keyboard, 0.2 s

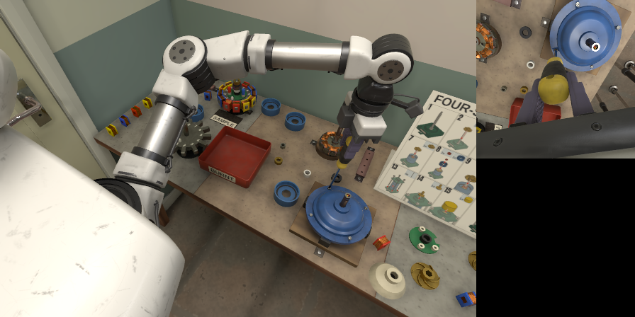R 253 470 416, -1 100 0, 0 0 -100, 30. Base. Camera 1499, 0 77 63, 100 1 0

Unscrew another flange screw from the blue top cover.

> s1 q25 x10
